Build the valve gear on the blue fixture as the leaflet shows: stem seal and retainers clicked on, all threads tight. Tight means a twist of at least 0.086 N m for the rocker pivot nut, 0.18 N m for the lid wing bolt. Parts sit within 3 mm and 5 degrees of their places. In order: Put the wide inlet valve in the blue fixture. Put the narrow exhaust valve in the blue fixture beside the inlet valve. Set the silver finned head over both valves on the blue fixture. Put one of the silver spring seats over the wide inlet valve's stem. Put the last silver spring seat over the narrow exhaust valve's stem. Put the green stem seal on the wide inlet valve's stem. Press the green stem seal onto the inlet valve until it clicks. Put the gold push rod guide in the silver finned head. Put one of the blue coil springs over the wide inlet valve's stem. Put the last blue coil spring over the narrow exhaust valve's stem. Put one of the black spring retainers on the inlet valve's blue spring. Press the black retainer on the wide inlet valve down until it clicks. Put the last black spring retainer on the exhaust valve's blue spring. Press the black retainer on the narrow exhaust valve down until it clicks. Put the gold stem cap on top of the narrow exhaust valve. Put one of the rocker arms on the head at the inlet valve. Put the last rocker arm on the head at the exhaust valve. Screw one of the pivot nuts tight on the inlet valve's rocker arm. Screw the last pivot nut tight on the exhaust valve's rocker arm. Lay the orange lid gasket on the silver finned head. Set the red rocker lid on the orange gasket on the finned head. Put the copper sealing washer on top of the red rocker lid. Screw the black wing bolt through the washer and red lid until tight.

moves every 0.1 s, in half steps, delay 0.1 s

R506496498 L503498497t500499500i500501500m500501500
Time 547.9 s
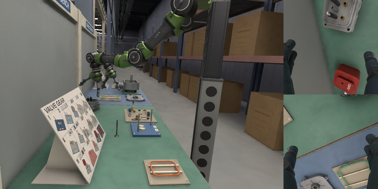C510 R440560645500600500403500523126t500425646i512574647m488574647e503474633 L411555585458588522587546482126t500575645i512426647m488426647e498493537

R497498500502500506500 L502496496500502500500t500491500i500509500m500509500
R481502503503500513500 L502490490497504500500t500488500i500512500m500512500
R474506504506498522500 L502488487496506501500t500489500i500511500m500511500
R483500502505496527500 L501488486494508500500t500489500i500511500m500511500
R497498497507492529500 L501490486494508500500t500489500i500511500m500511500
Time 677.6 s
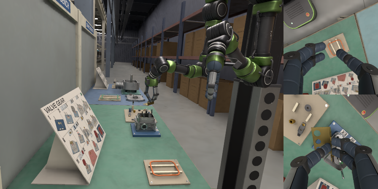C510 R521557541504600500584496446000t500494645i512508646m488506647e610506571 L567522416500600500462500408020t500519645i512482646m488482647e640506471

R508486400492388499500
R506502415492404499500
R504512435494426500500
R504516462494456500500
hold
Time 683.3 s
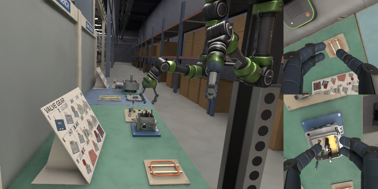C510 R516558535504600500600496496034t500474645i512525646m488525647e610506571 L567522416500600500462500408020t500519645i512482646m488482647e640506471

R441522645503570503500
R442528644503570503500
R442534644504570502500
R442538641504570502500
R442542641504570502500
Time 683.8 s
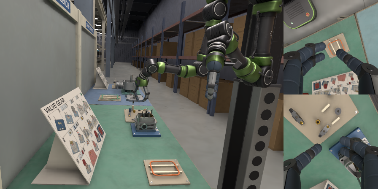C510 R504562564503600499586497449034t500474645i512525646m488525647e602505572 L567522416500600500462500408020t500519645i512482646m488482647e641506471

R442544641503568503500
R444548639503566503500
R446550632503564503500
R452552622503560503500
R461548598503548503500
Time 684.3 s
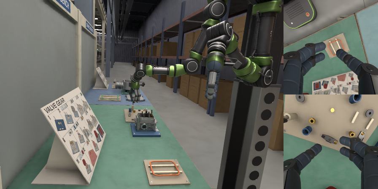C510 R491572592501600499553498415034t500474645i512525646m488525647e585501575 L566522416500600500462500408020t500519645i512482646m488482647e641506471

R472540572503534503500
R486526542503520500500
hold
hold
hold
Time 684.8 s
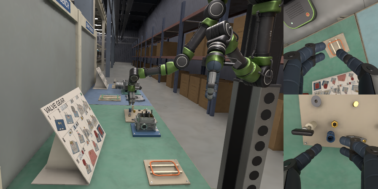C510 R485580607501600500531499405034t500474645i512525646m488525647e572495580 L566522417500600500462500408020t500519645i512482646m488482647e641506471

hold
hold
hold
R501518502
R501538502498500501500
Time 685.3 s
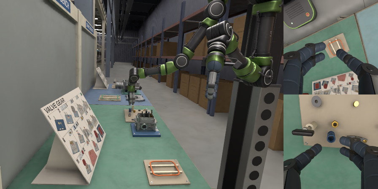C510 R485580607501600500530500405034t500474645i512525646m488525647e571495580 L567522417500600500462500408020t500519645i512482646m488482647e641506471

R501552502
R501552502
R500540500
R503530500
R502516499
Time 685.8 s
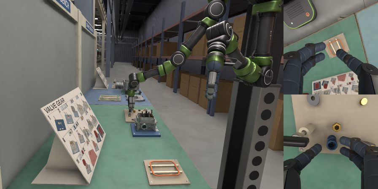C510 R485589607500600499530499405034t500474645i512525646m488525647e566491581 L566522417500600500462500408020t500519645i512482646m488482647e641506471

hold
hold
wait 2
Rt500505500i500495500m500495500
hold
Rt500505500m500495500
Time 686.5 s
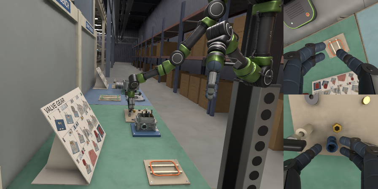C510 R485591607500600499530499405032t500475645i512524646m488524647e564490581 L567522417500600500462500408020t500519645i512482646m488482647e641506471

Rt500505500i500495500m500495500
Rt500505500i500495500m500495500
Rt500505500m500495500
Rt500505500i500495500m500495500
Rt500499500i500495500m500495500
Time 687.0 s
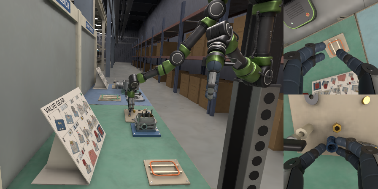C510 R485591607500600499530499405017t500483645i512517647m488516647e564490581 L567522417500600500462500408020t500519645i512482646m488482647e641506471

Rt500502499i500498499m500498499
Rt500505498i500498499m500497499
Ri500499499m500499499
R503498500t500506498i500497499m500497499
R503494500
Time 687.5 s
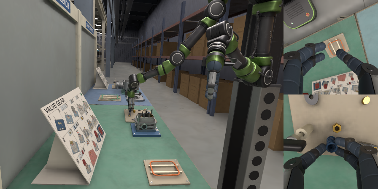C510 R485591607500600499530499405015t500484645i512516647m488515647e564490581 L567522417500600500462500408020t500519645i512482646m488482647e641506471

R503486500
R501472502t500504499
R500458500
R503456500
hold
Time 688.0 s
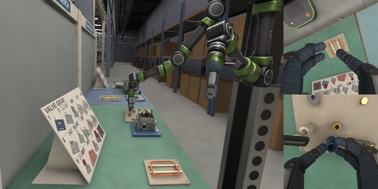C510 R485588607500600499530499405014t500484645i512516647m488515647e567492581 L566522417500600500462500408020t500519645i512482646m488482647e641506471

hold
hold
R502498499
hold
R503494495
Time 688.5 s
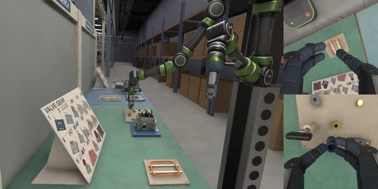C510 R485584607500600499530499405014t500484645i512516647m488515647e569493581 L566522417500600500462500408020t500519645i512482646m488482647e641506471

R509480474
R515464444500498500500
R525450404
R535442373500496500500
R541440353500496500500
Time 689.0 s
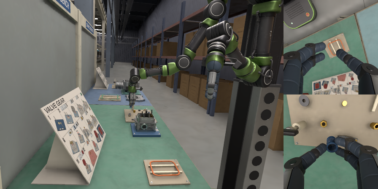C510 R487579597500600500531500405014t500484645i512516647m488515647e574496577 L566522417500600499462499408020t500519645i512482646m488482647e641506471

R543442343500496500500 L502500499
R542446338500496500500
R544450337500496500500
R544454337499496498500
R542456336499496498500
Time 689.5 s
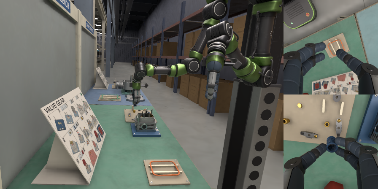C510 R496567565499600500534501406014t500484645i512516647m488515647e586501568 L566522416500600500462500408020t500519645i512482646m488482647e641506471

R542458336499496498500
R541462334499494498500
R542470336
R540480343499496498500
R536498371499496498500
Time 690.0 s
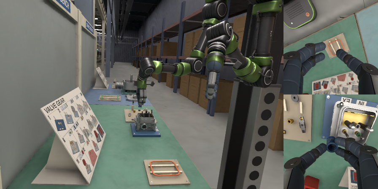C510 R505560531500600500537500407014t500484645i512516647m488515647e587500559 L566522416500600500462500408020t500519645i512482646m488482647e640506471

R526514403
R516516446
R510510475
R503502495
hold
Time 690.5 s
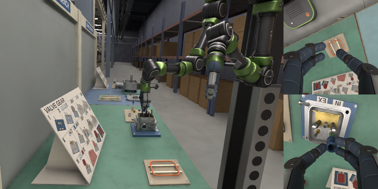C510 R509562515500600500538500408014t500484645i512516647m488515647e585498551 L566522416500600500462500408020t500519645i512482646m488482647e641506471

hold
hold
R501508502
R503518503
R503530503
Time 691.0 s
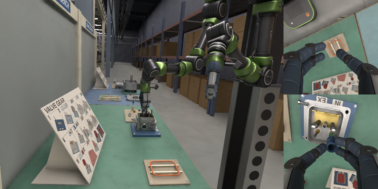C510 R509562515500600500538500408014t500484645i512516647m488515647e584497551 L566522416500600500462500408020t500519645i512482646m488482647e641506471

R503538503
R501544502
R501548502
R501542502m500495498
R503534500
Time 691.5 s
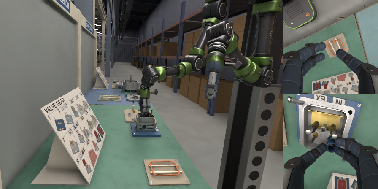C510 R509571515500600500538500408014t500484645i512516647m488515647e583497550 L566522416500600500462500408020t500519645i512482646m488482647e641506471

hold
R504508502
R503502503i500496499m500498500
hold
hold
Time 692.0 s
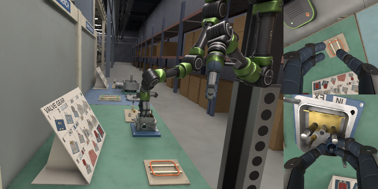C510 R509574515500600500538500408014t500484645i512516647m488514646e583496549 L567522416500600500462500408020t500519645i512482646m488482647e641506471

hold
Rt500502499i500498499m500499499
Rt500501500i500500499m500500499
Rt500499500i500502500m500502500
Rt500497500i500503500m500503501
Rt500497500i500503501m500504501
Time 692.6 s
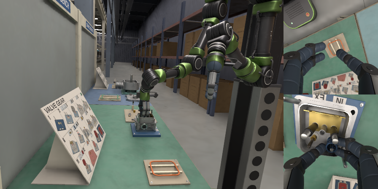C510 R509574515500600500538500408015t500483646i512517646m488514645e583496549 L566522416500600500462500408020t500519645i512482646m488482647e640506471

Ri500503500
Ri500501500m500505501
Rm500505501
R503492500m500506501
R503478500m500507502
R503458500
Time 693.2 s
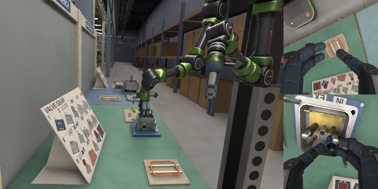C510 R509574515500600500538500408021t500480646i512519646m488517645e583496549 L566522416500600500462500408020t500519645i512482646m488482647e640506471

R501442502m500503501
R501444502m500499500
R503462503
hold
hold
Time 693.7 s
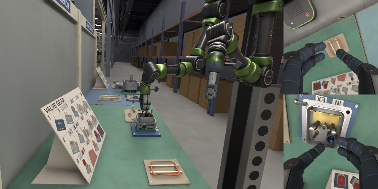C510 R509565515500600500538500408022t500480646i512519646m488520647e584497551 L567522416500600500462500408020t500519645i512482646m488482647e641506471

hold
R503474516500504500500t500496500i500504500m500503500
R508454536500512500500t500494500i500506500m500505500
R514450580500524500500m500505500
R522468619500536500500
R530494649500546500500
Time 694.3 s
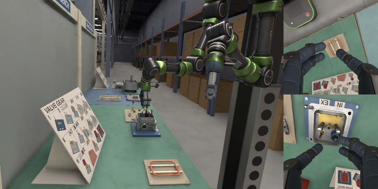C510 R510559520500600500533500406031t500475646i512524647m488524647e586499553 L566522416500600500462500408020t500519645i512482646m488482647e641506471

R532516661500550500500
R532534664500552500500
R530546659503550500500
R531554657503550500500
R531558654503548500500
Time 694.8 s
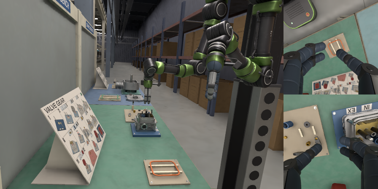C510 R515562551500600499500499400034t500474646i512525647m488525647e595504566 L566522416500600500462500408020t500519645i512482646m488482647e640506471

R530564649500546500500
R527566641501544502500
R523564615501536502500
R517554583503526500500
R510536547503514500500
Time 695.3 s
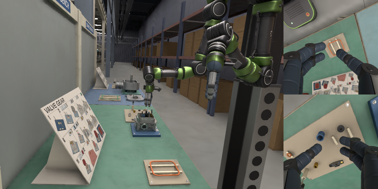C510 R520575581500600499468499405034t500474646i512525647m488525647e600505573 L566522416500600500462500408020t500519645i512482646m488482647e640506471

hold
hold
hold
R503498500500500500500
hold
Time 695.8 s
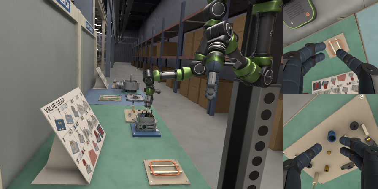C510 R521580587500600500462500407034t500474646i512525647m488525647e599505574 L566522416500600500462500408020t500519645i512482646m488482647e640506471

R503510500
R502528499
R502546499
R500550500
R503546500
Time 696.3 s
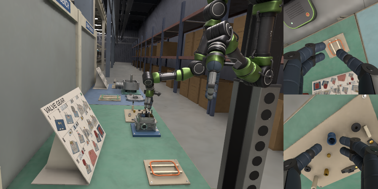C510 R521585587500600500462500407034t500474646i512525647m488525647e598504574 L566522416500600500462500408020t500519645i512482646m488482647e640506471

R503536500
R503524500
hold
hold
hold
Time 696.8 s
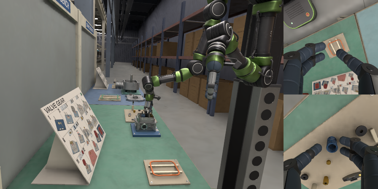C510 R521591587500600500462500407034t500474646i512525647m488525647e595504574 L566522416500600500462500408020t500519645i512482646m488482647e640506471

hold
Rt500506500i500495500m500494500
hold
Rt500506500i500495500
Rt500506500i500495500m500494500
Rt500506500i500495500m500494500
Rt500506500i500495500m500494500
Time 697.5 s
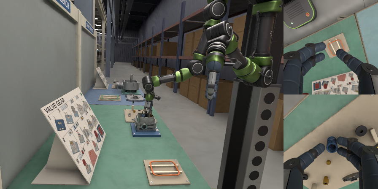C510 R521591587500600500462500407021t500481646i512519647m488519647e595504574 L566522416500600500462500408020t500519645i512482646m488482647e640506471

Rt500501500i500495500m500499500
Ri500498500
Rt500505498i500498499m500495498
Rt500507498
Rt500506498
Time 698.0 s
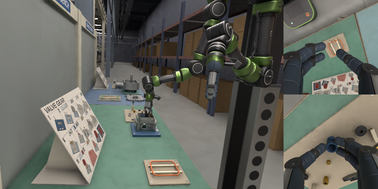C510 R521591587500600500462500407015t500483646i512516647m488516647e595504574 L566522416500600500462500408020t500519645i512482646m488482647e640506471

Rm500496499
R500494500i500497499
R500486500t500504499
R500474500
R503460500
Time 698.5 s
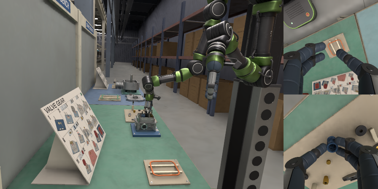C510 R521590587500600500462500407014t500485646i512516647m488516647e596504574 L566522416500600500462500408020t500519645i512482646m488482647e640506471

R503458500
hold
Rm500495498
hold
R501498502
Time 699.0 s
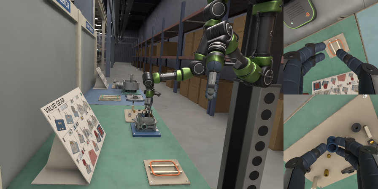C510 R521584587500600500462500407014t500485646i512516647m488516647e598504574 L567522416500600500462500408020t500519645i512482646m488482647e640506471

Rt500505498
R502494499
R498478483500498500500
R493458461500494500500i500496499
R486438430500486500500
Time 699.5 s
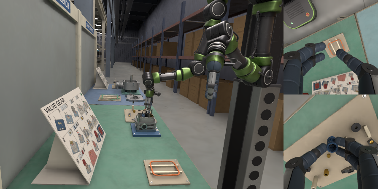C510 R521583587500600500462500407014t500485646i512516647m488516647e598504574 L566522416500600500462500408020t500519645i512482646m488482647e640506471

R480424404500480500500
R475418384498476501500
R473418375498474501500
R473424369498474504500
R472428365497472505500
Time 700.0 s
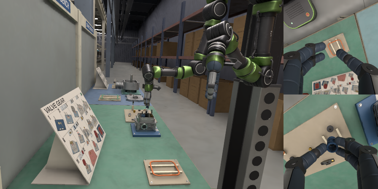C510 R517569568499600500475500403014t500485646i512516647m488516647e597504570 L566522416500600500462500408020t500519645i512482646m488482647e640506471

R472436362497472508500
R470446359497470505500
R471466361499472498500
R472490368501474492500
R480518401501480492500
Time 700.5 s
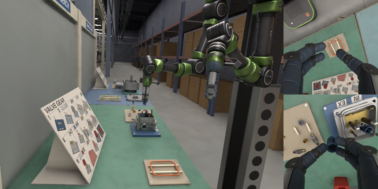C510 R511557539496600499495499400014t500485646i512516647m488516647e590501561 L566522416500600500462500408020t500519645i512482646m488482647e640506471

R489536438500486494500
R495534473
hold
hold
hold
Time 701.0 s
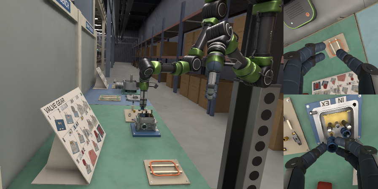C510 R508561525500600500504500400014t500485646i512516647m488516647e582497553 L566522416500600500462500408020t500519645i512482646m488482647e641506471

hold
hold
R501508502
R504518502
R504530502
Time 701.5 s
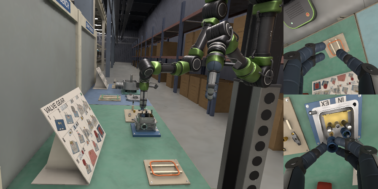C510 R508562525500600500504500400014t500485646i512516647m488516647e582497553 L566522416500600500462500408020t500519645i512482646m488482647e641506471

R504538502
R501544502
R501546502
R501542502
R501532502
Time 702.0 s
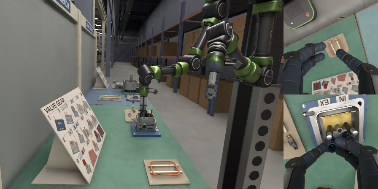C510 R508571525500600500504500400014t500485646i512516647m488516647e581497553 L566522416500600500462500408020t500519645i512482646m488482647e641506471

R501518502
hold
hold
hold
Rt500502499i500498499m500497499
Rt500499500i500499500m500499500
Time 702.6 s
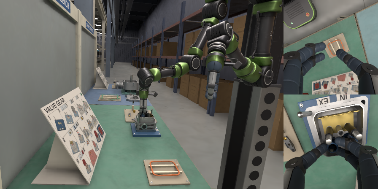C510 R508574525500600500504500400014t500485645i512516647m488516647e580496552 L567522416500600500462500408020t500519645i512482646m488482647e641506471

Rt500498500i500501500m500501500
Rt500497500i500503500m500503500
Rt500495501i500504500m500504500
hold
Rt500495501i500503500
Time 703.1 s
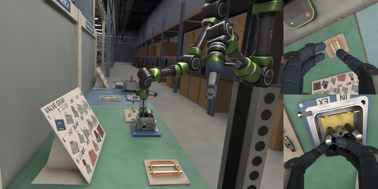C510 R508574525500600500505500400017t500485645i512519647m488520647e580496552 L566522416500600500462500408020t500519645i512482646m488482647e641506471

Rt500494501i500503500m500500499
R501494502t500493501
R500480503i500503500m500499500
R500464503t500493502
R501448504t500495501i500500501
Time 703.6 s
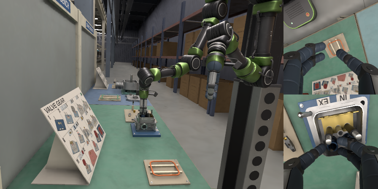C510 R508573525500600500505500400022t500481645i512521647m488520647e580496552 L566522416500600500462500408020t500519645i512482646m488482647e641506471

R503450503t500500501i500498500
R504464502t500502500
hold
hold
Ri500499500
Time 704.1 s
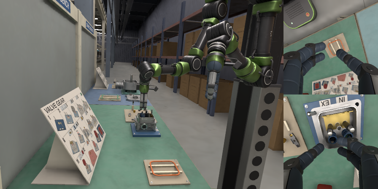C510 R508565526500600499504499400024t500479646i512520647m488520647e582497553 L566522416500600500462500408020t500519645i512482646m488482647e641506471

hold
R503496503t500497500i500503500m500503500
R505478512500494500500t500496500i500504500m500504500
R508460527500482500500i500504500
R516466561500458500500
R525488592500434500500
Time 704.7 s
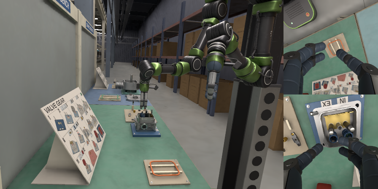C510 R508563527500600499508499400030t500476646i512523647m488523647e584498555 L566522416500600500462500408020t500519645i512482646m488482647e641506471

R533522620500416500500
R537548630501406502500
R536568633501406502500
R535578626501408502500
R532584616501416502500
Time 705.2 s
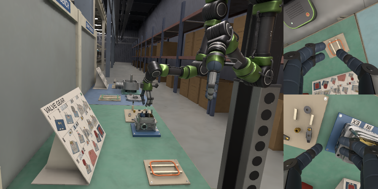C510 R514567549501600499559499419032t500475646i512524647m488524647e603505569 L567522416500600500462500408020t500519645i512482646m488482647e641506471

R529582603500424503500
R523574581500442503500
R517562556500458503500
R509540532
R505520514500490503500
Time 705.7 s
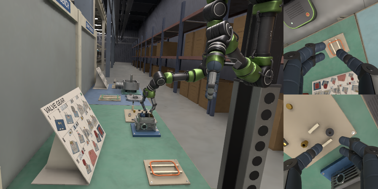C510 R519582569501600500590499457032t500475646i512524647m488524647e617506575 L566522416500600500462500408020t500519645i512482646m488482647e640506471

hold
hold
hold
hold
hold
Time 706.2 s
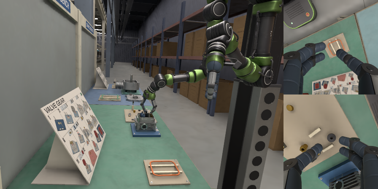C510 R519585570500600500592500461032t500475646i512524647m488524647e618506575 L566522416500600500462500408020t500519645i512482646m488482647e640506471

R503518500500498500500
R503538500
R501552502
R500552500
R500542500
R503532500
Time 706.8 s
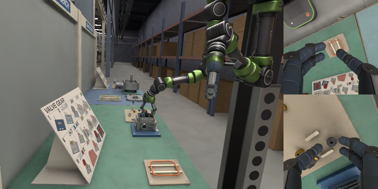C510 R519592570500600500593500462032t500475646i512524647m488524647e616506574 L566522416500600500462500408020t500519645i512482646m488482647e640506471

hold
hold
R503502500
hold
hold
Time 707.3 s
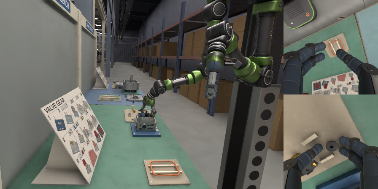C510 R519596570500600500593500462031t500475646i512524647m488524647e614506574 L567522416500600500462500408020t500519645i512482646m488482647e640506471

Rt500506500i500495500m500494500
hold
Rt500506500i500495500
Rt500506500i500494500m500494500
Rt500506500i500495500m500494500
Rt500506500i500494500m500494500
